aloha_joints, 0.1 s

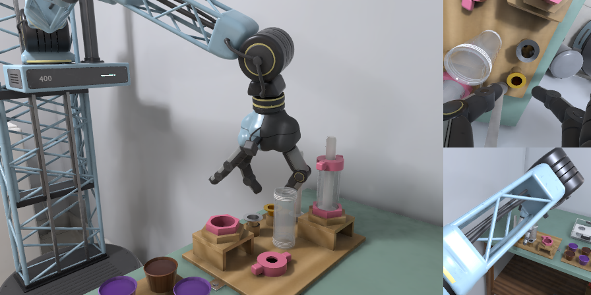R joints 15 75 45 59 -36 63 -173, 905 124 895, -9 20 -98, -97 -25 4, 47, tips 0 -36 176, 30 122 159, 0 34 178, -30 122 159. Torso joints 609. Camera 1332 -430 1164, -70 67 -25, 70 72 -1
[0.266, 1.306, 0.784, 1.037, -0.624, 1.097, -3.021, 0.31, 0.000, -0.036, 0.176, 0.030, 0.122, 0.159, 0.000, 0.034, 0.178, -0.030, 0.122, 0.159, 0.609]

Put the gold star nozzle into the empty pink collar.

[0.263, 1.311, 0.781, 1.037, -0.626, 1.089, -3.019, 0.31, 0.000, -0.037, 0.176, 0.030, 0.126, 0.155, 0.000, 0.035, 0.178, -0.030, 0.126, 0.155, 0.609]
